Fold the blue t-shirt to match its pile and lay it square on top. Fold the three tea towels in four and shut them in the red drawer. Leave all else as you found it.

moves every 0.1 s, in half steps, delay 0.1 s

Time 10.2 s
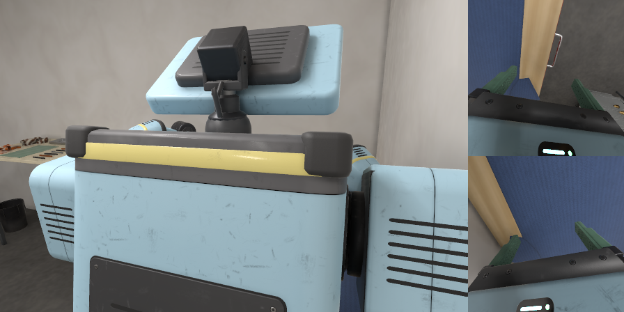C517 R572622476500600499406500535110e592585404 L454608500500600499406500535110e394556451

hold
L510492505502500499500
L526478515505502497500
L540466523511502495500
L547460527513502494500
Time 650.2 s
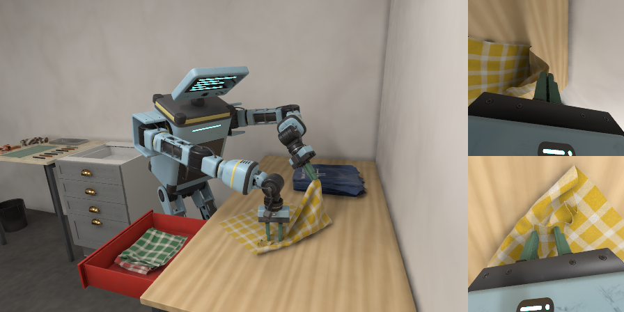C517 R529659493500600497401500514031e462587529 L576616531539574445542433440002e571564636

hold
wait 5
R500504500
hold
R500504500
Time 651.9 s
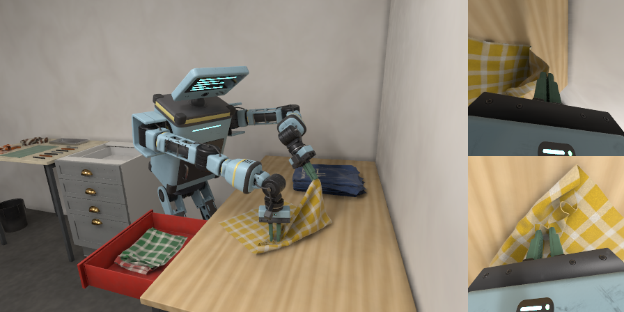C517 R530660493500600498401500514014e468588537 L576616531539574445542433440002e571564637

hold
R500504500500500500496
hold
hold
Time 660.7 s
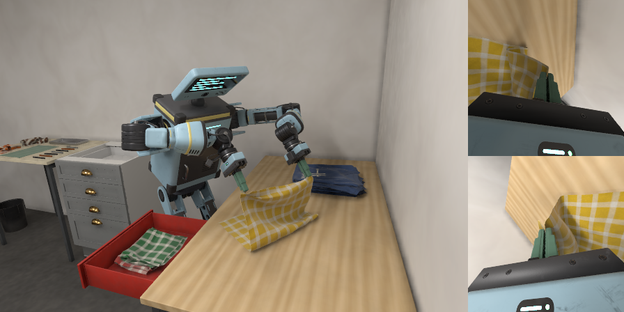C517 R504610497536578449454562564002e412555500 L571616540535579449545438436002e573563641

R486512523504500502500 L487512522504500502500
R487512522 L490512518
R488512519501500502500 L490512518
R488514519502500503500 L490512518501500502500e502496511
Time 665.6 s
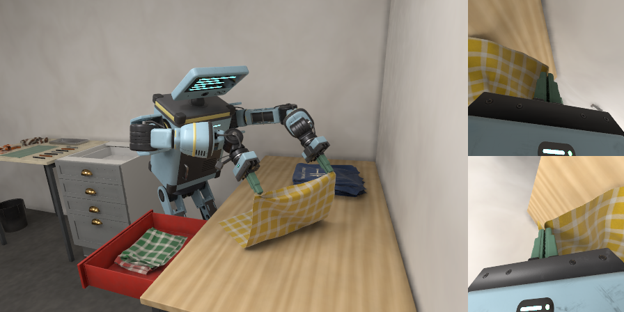C517 R516603472538567436466574558002e418556501 L585603513538567436534425442002e566562626

R514516477492500495500 L514516477492500495500
R513518478492500495500 L514518477492500495500
R513520478492500495500 L513522478494500494500
R513522478493500497500e513512502 L514522480494500494500
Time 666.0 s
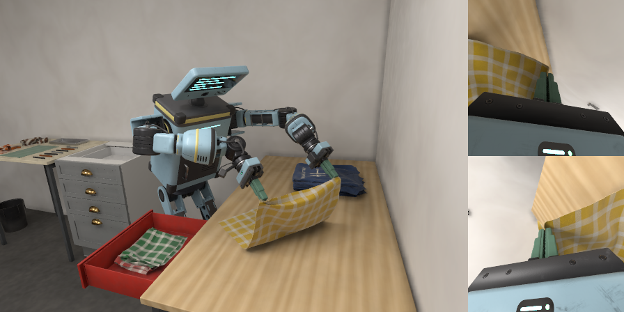C517 R520607467540561432469579553002e421560501 L588607507540561432531421447002e564567622

R511524479493500497500e515510502 L514522480493500497500
R510524482493500497500 L512526481493500497500
R509526485493500497500 L511526484492500495500
R509526485495500496500 L508528486495500496500
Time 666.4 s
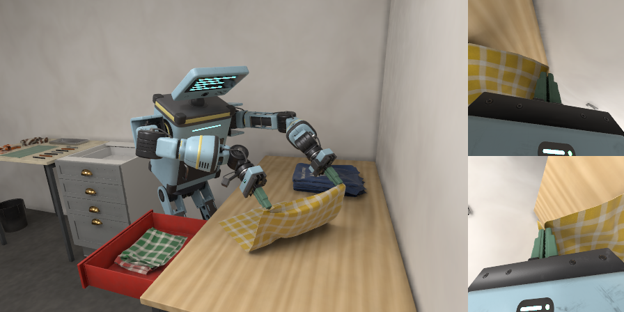C517 R522613462542557429470582549002e424563502 L591613503542557429529418451002e562572619

R505516490 L505516490496500498500
hold
hold
hold
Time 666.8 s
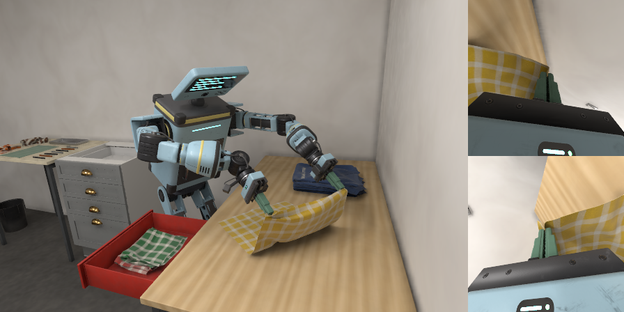C517 R523615461542556429471583548002e424565502 L592615502542555428528417452002e562573618

hold
hold
hold
R494500509 L495500510503500501500e504488507
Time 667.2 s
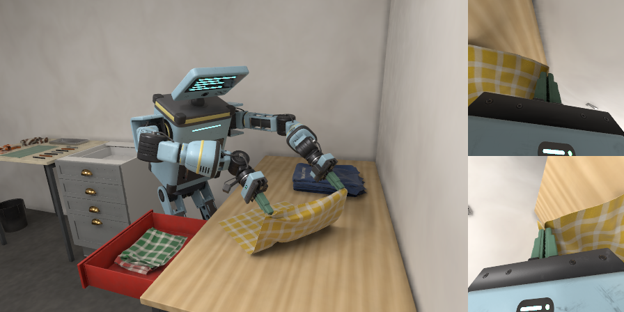C517 R523615461542556429471583548002e424565502 L592615502542555428528417452002e562573618

R487500517504502502500 L490500518505500504500
R485500521505502504500 L486498520505498504500
R486500523505500504500 L485502521507498503500
R485500521505500504500 L486500520507500503500
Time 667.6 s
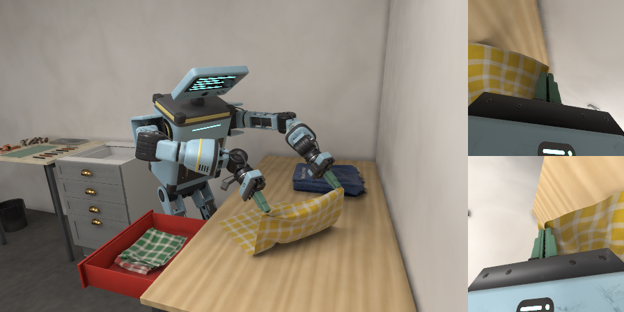C517 R520615466541559430470581551002e422564501 L589615506541559431530419449002e564571621

R486502523507500503500 L487500522505500504500
R484502524507500503500 L486500523505500504500
R484500524505500504500 L484500524507500503500
R484500524505502504500 L484500524508500505500
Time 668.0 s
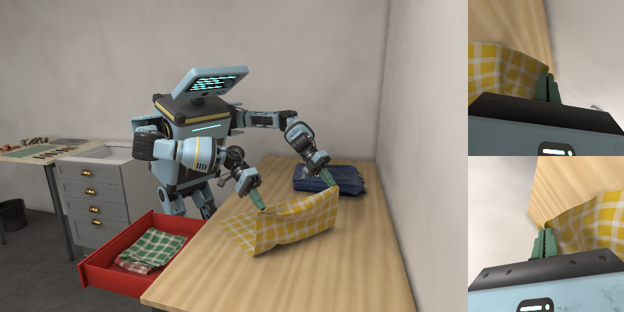C517 R516615471539563433468578554002e419563501 L586615511540563433532422446002e566569625

R483502527507502503500 L484500524508500505500
R484502528508500505500 L485500526508500505500
R483502529508500505500e493486500 L483502527508500505500
R481504530508500505500 L483504529508500505500
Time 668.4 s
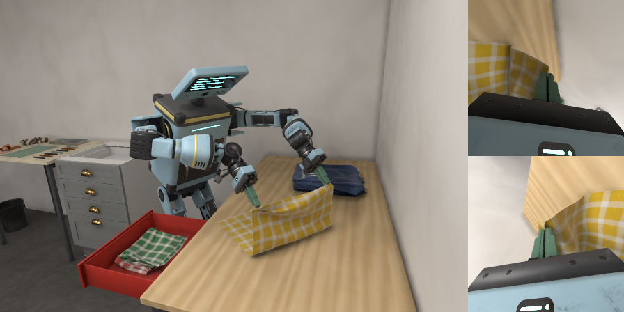C517 R512615477537568436466574558002e417561500 L582615517537568437535427441002e568567628

R481506530509500506500 L481508530508500505500
R481508530510500505500 L481508530509500506500e508488516
R482508532509500504500 L483508529510500505500
R482510532508500505500 L483508529509500504500
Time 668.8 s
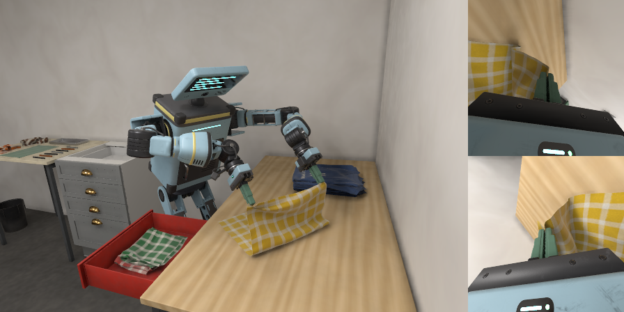C517 R508617484535573441463568563002e415561500 L578616524535574442538432437002e569565632

R481510530508500505500 L483510529508500505500
R483512529508500505500 L483512529508500505500
R483512529505500504500 L483512529507500503500
R484516528505500504500 L484514528505500504500
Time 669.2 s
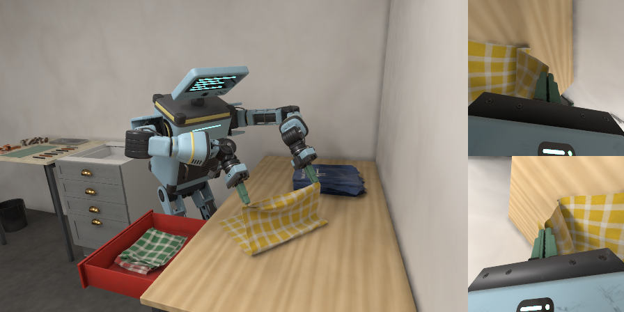C517 R504619491532577445461564566002e414561500 L574619530533577446539437433002e571565636

R484520528507500503500e497500499 L483518527505500504500
R484522528507500503500 L483522527507500503500
R484522528505500504500 L483524527
R485524526 L485524526504500502500
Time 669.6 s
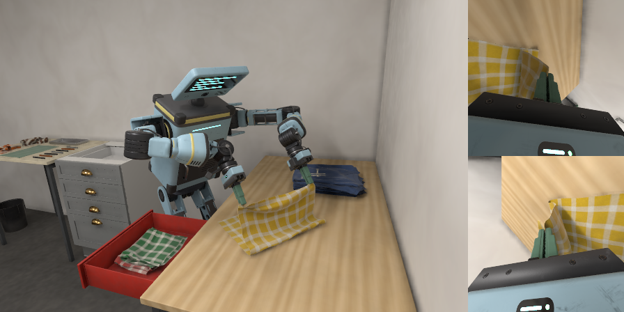C517 R501623496531579448460561569002e413562500 L571622536531580448541440431002e572566638

R485524526504500502500 L487524524505500504500
R487524524 L487524524e503500512
R487522522 L486522523
R489522521 L488520519
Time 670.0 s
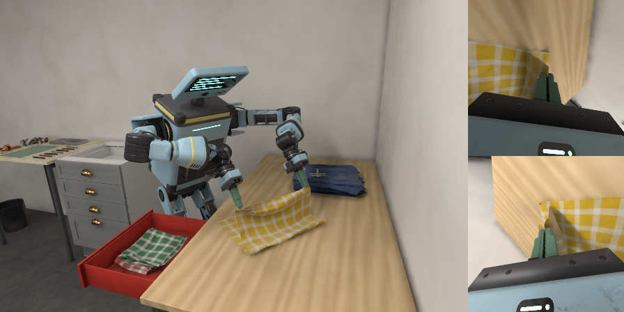C517 R498628502530581449459559570002e413564499 L568628541530581450542442430002e573568642

R489522521 L489522521
R490518518 L490518518
R490518518 L490518518
R490520518 L490520518
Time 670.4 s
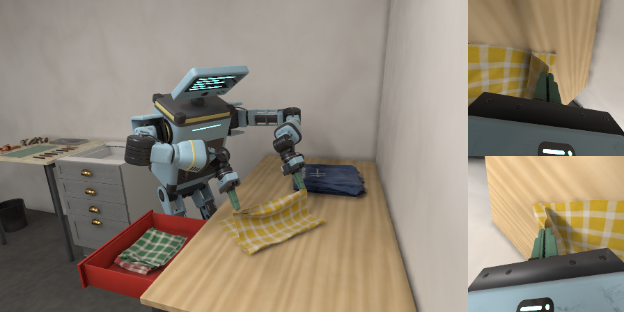C517 R495633507530581449459559570002e414567499 L566633546530581450542442430002e574570645

R490520518 L490518518
R492518517 L491518515
R491518515 L491518515
R491520515 L492518514
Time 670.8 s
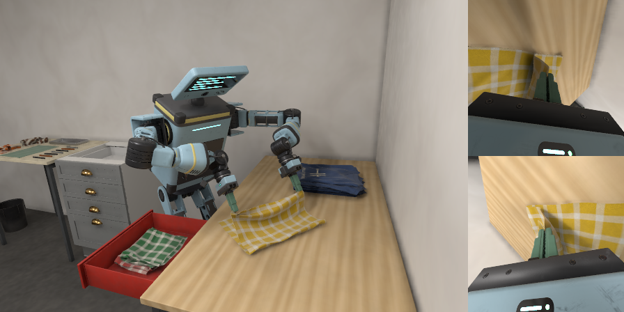C517 R493637511530581449459559570002e414570499 L563637550530581450542442430002e574572647

R492518514 L492518514
R494518513e507504500 L494520513
R495516510 L493518511
R496510505
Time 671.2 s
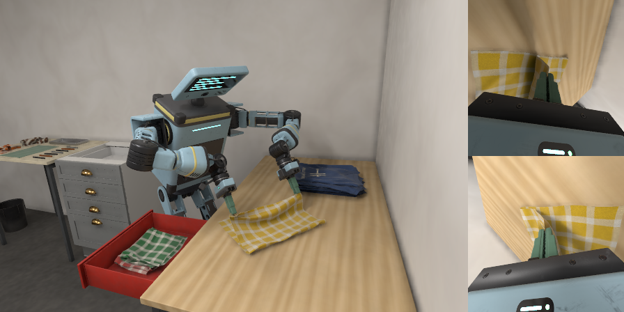C517 R492641513530581449459559570002e415572499 L562641553529581450542442430002e575575649

R498502501 L499500503
hold
hold
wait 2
R495506508 L496508505
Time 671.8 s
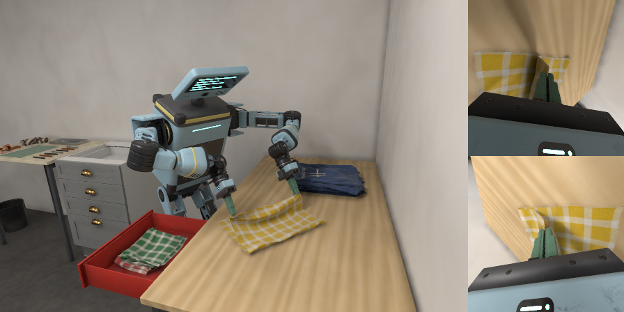C517 R492642514530581449459559570002e415572499 L562641553529581450542442430002e575575649

R491510515 L491516512500502500500
R490512518 L492518517
R489514516 L492516517499500498500e501504509
R489514516 L491516515e500502504
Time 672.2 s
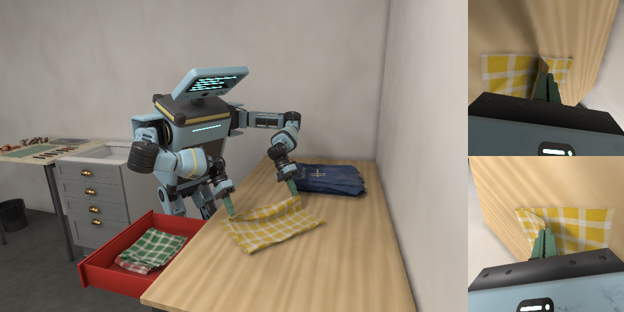C517 R490644517530581449459559570002e416574500 L560644556529581450541442430002e575577651

R489514516 L489516516
R491514515 L489518516
R491514515 L491516515499500498500
R492514517497500499500 L492516517
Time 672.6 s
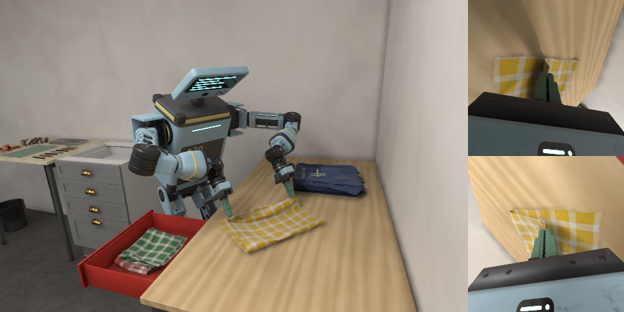C517 R487647520530581449459559570002e417576500 L558647559530581449541441430002e575578653

R492514517 L492516517497500499500
R491516515497500499500 L490516518
R491516512 L489516516497502499500
R491514512499500498500 L491512515
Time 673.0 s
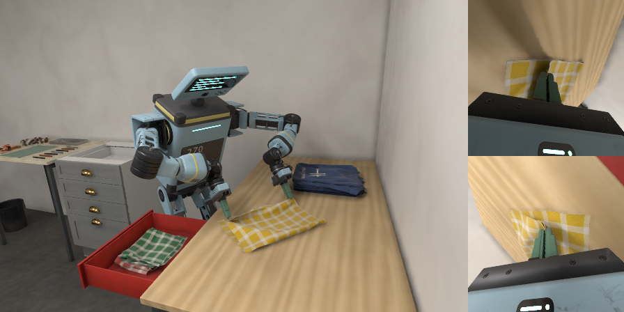C517 R485650524530580448459561568002e418580501 L556651563530580448540439431002e575581656

R493514511499500498500 L492512514499500498500
R495512510497500499500 L493512511
R495510508 L494510509499500498500
R497510507 L495508508
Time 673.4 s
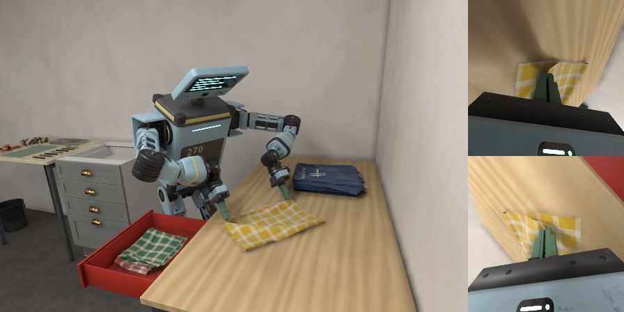C517 R484653526531579447460562568002e419582501 L554653566531579447540438432002e575583657

R496508505 L495508508
R498506504 L497508507
R498506504499500498500 L499506505
hold
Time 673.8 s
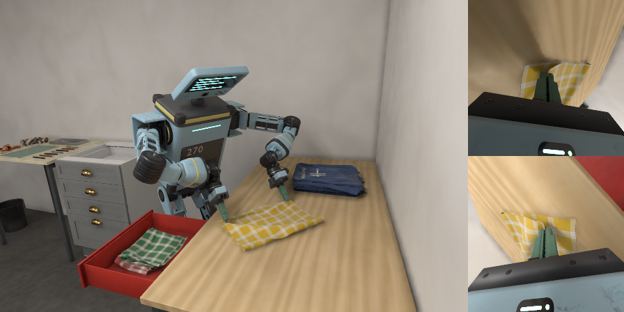C517 R483654527531578446460562568002e420583501 L553655567531578446539438432002e575584658

hold
L500500500
hold
R500500500501500502532 L500500500499500498512
R502500499504500502500e499492498 L498500501497500499500
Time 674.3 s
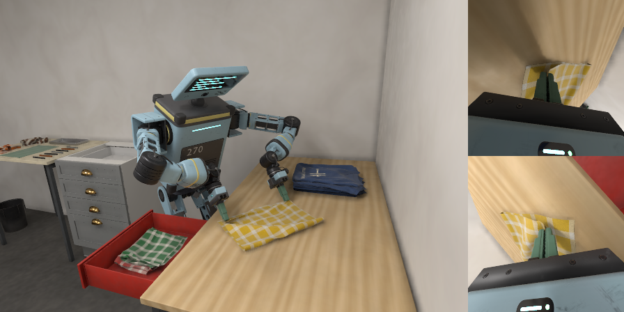C517 R483655527531578446460562567006e420584501 L553655568532578446539437432008e575585658

R502500499508500505500e498484497
R499502498511500507500 L498500501500498500500
R501502497511500507500 L498502501500498500500
R501500497512500509500 L496498505
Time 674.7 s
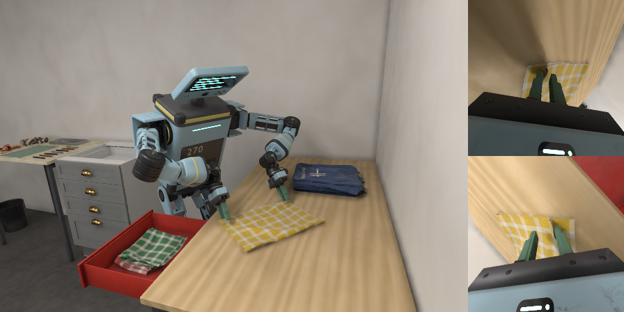C517 R483655527528583452458556572034e419581501 L553656568532578446540437433014e575585658

R501500497515500509500 L495494508
R503500498517500508500 L493490511
R502500496517500508500 L492486514
R502500496517500508500 L492484517
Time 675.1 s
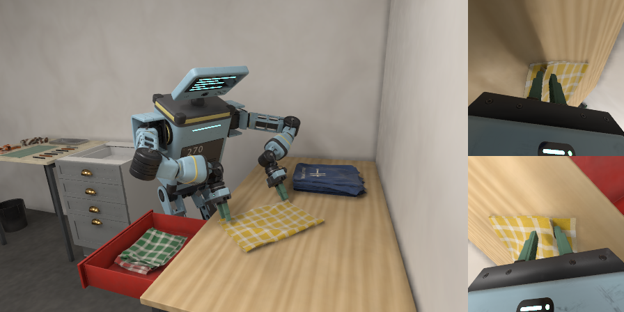C517 R484655526522590462454543578034e416579500 L551653570532578446540437433014e575584660

R502500499515500509500 L489486516
R499502498515500509500 L489486516
R501502497514500508500 L490484518
R502502499514500508500 L488482519
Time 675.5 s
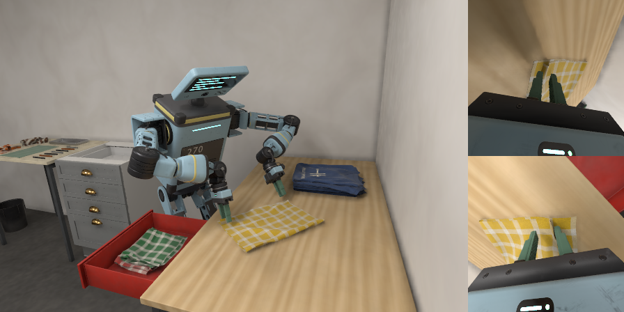C517 R484655526515595473452531582034e415578500 L549650574532578446540437433014e575583663

R500500500511500507500 L490482518e502488511
R500500500507500503500 L495490510e501490506
R500500500 L498498504e501496502
hold
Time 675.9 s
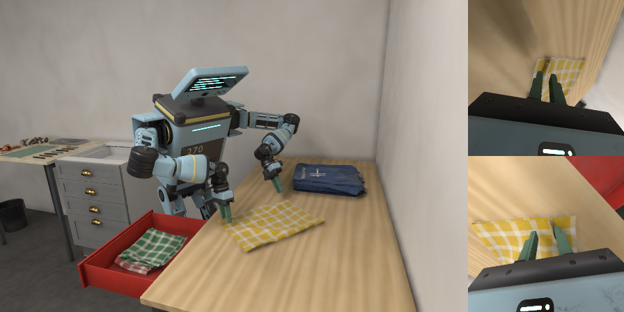C517 R484655526513597479451525583034e414577500 L547647577532577446540437433014e576582665

hold
R496498505501500502508 L499496498500500500532
R490500511 L499494498
R489498513503500501500 L501494497502502499500
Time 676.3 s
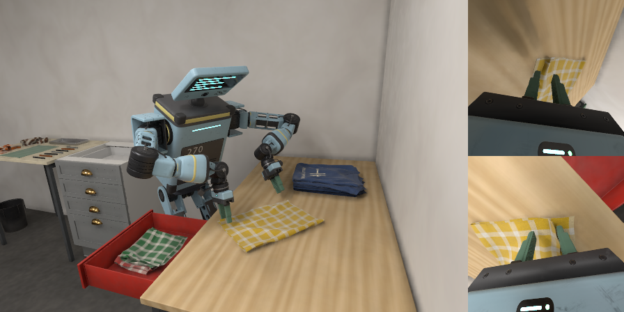C517 R483655527512597479450524584042e414578500 L547647577532578446540437433031e576582665

R491498515504500502500 L502494499503504501500
R492498517504500502500e505494501 L501492497505504501500
R493498519504502502500 L502492496505502501500
R493496519504502502500 L503490493504504500500
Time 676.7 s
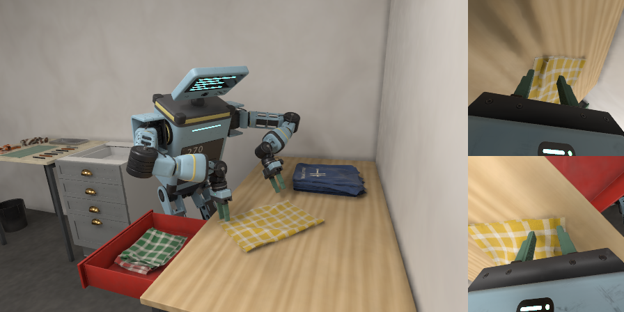C517 R481655531510598482451521584042e414577500 L548645576530579448538439430046e576579664

R494496520504502502500 L505488492507508500500
R493494523504502502500 L508486486509512499500
R493490523504504502500 L511486479509516499500
R496488524504508502500 L514488473512518500500
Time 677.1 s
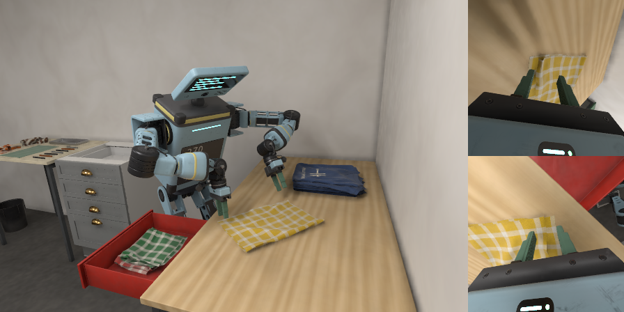C517 R479653535508598485452517586042e416577500 L549643573526582450531444424046e576575663

R500488526504508502500 L516486469513520499500
R504488526504510502500 L515488467513522499500
R511486526503512501500 L515490467512522497500
R518486526503516501500 L519492465514522496500
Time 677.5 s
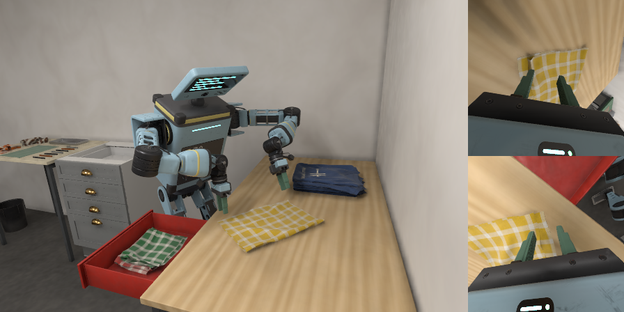C517 R480651540506599486458515589042e418577500 L552640567520587454519451415046e576571659

R525484525504520502500 L521492461514522496500e494474459
R532484525505526501500 L522494456514524496500
R538484524504530500500 L524494455515524493500
R541484524503532501500e549496519 L524494455514524492500
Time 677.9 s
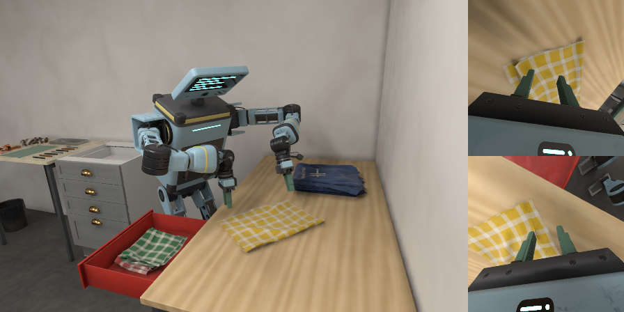C517 R487647547502599489477512597042e428577503 L558639556515591462500461408046e574565647

R543484525503532501500e550494521 L523492453512524493500
R544486527503532501500 L520494455513524494500
R543488525504534500500 L519496458513524494500
R542492523503532498500 L516498462512524493500
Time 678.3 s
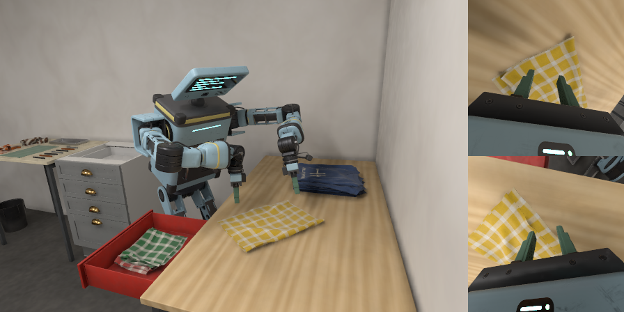C517 R497644552499600491502509600042e439577508 L562638546513594468480471406046e571564637

R541496524503530498500 L514500466510524494500
R539498525503530498500 L511500468510522496500
R536500525502530499500 L510500470510522496500
R536500525503528498500 L508502471511522495500
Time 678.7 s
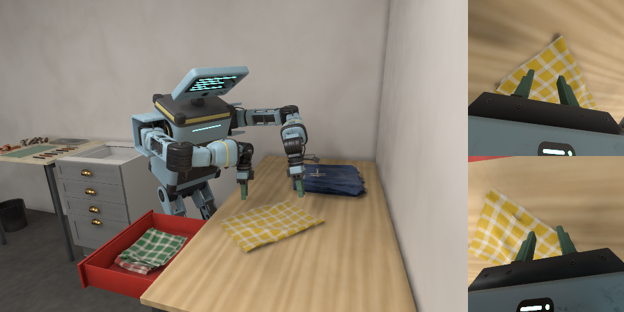C517 R506643558498600493526507596042e447579514 L565638539511596474463479409046e568565628

R536500525503528498500 L509504473511522495500e479500461
R536502525503528498500 L508506474509522495500
R536504525503528498500e530502526 L508506474507522493500
R535504526503528498500 L507508477509522495500
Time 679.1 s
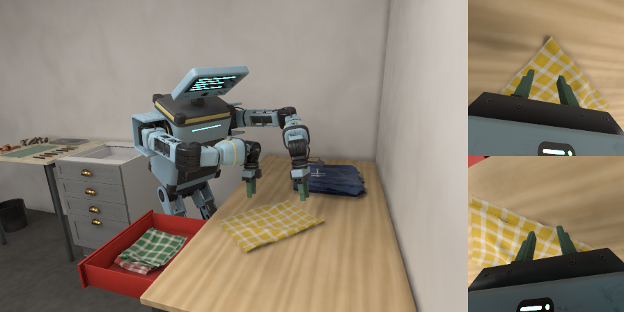C517 R514644563498600496546504589042e454580519 L567639533511597479447488416046e563566620

R536502525503528498500 L507508477509522495500
R537506526503528498500 L505510478507522493500
R537506526502528496500 L502510480507522493500
R536508525502528496500 L501512483507520493500
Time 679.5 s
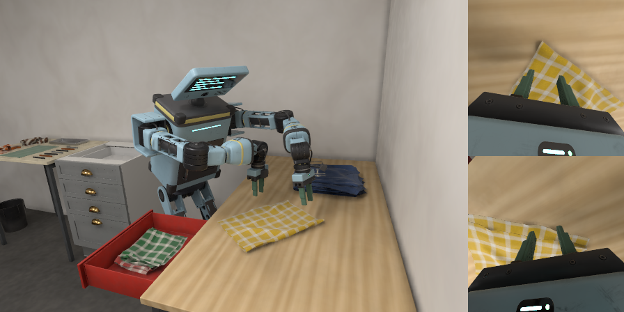C517 R522645569498600499565502576042e460582526 L568641528512598483433495426046e558569613

R532508522502526496500 L501510486506520494500
R520506514501518497500 L502506492504512495500
R508502505500506500500 L501502497
hold
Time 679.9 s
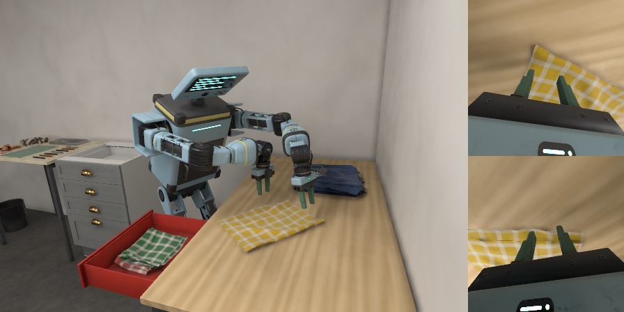C517 R527646572500600500574500567042e463584529 L568642526513598485426500433046e555571610

hold
B500500499
B500500489
B500499472
B501499455
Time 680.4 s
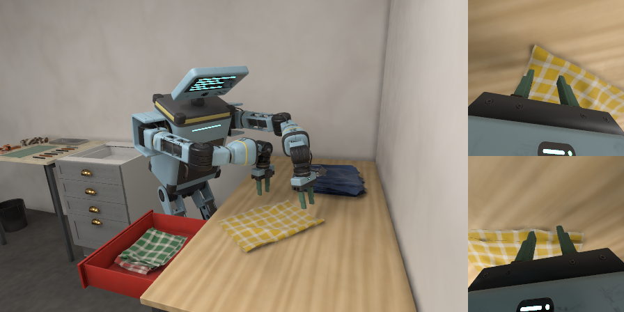C517 R525646570499600500576501566042e459584529 L565642523513598485425500434046e554571605

B501499447
B501499448
B501499458
R499498503 B501499474
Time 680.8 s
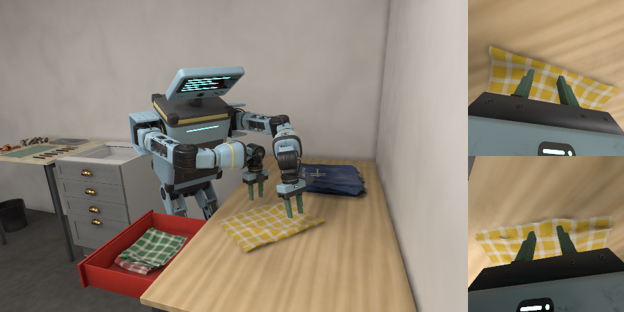C517 R514646556500600500585500553042e443584526 L546642504511598483416500446046e548571587

hold
hold
hold
hold
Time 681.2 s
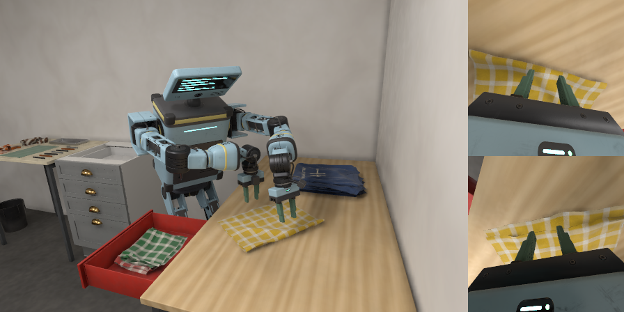C517 R512646554499600500586500551042e441584525 L543642501510598483414500449046e548571585

hold
R500512500 L497514495
R504524502 L496528493
R504528502 L495532491
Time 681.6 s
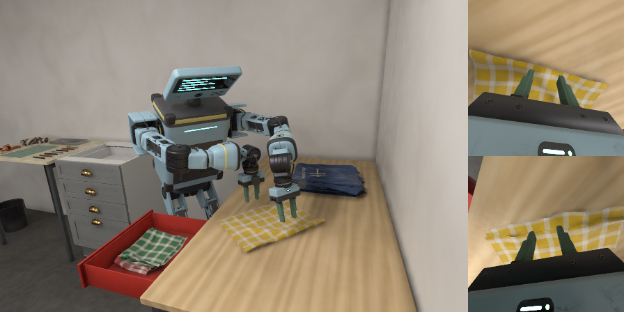C517 R512646554500600500586500551042e441584526 L543643500510598483414500449046e547572585

R503526501 L495526491500502500500
R500524500 L497526495
R500520500501500497500 L499524498
R502518499 L500522500
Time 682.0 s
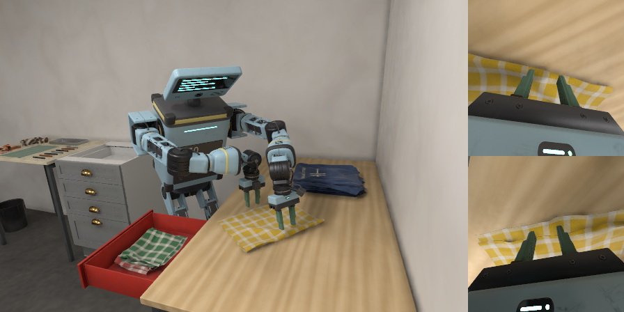C517 R513653555500600500586500551042e441588527 L541651499510598483414500450046e544577583

R500518500 L500520500
R500516500 L500518500
R500514500 L500518500
R500512500 L500518500
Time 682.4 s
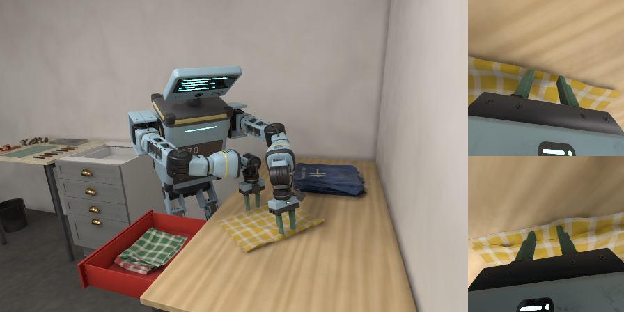C517 R513657555500600500586499551042e441590527 L541655499510598483414500449046e543580582

R500510500 L500514500
R500506500
L500502500
hold
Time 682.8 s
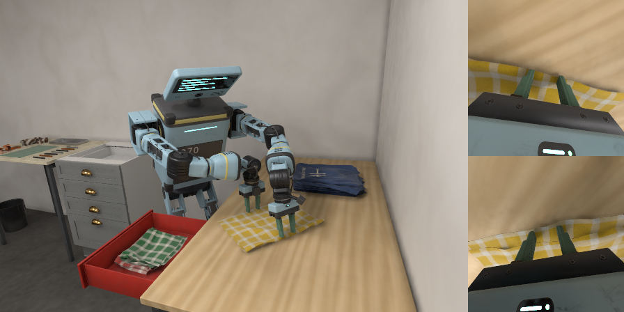C517 R513658555500600500586499551042e441591527 L541657499510598483414500449046e543581582

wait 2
R500502500 L500502500
R500504500 L502506499
R500506500 L501508497
R502506499 L499506498
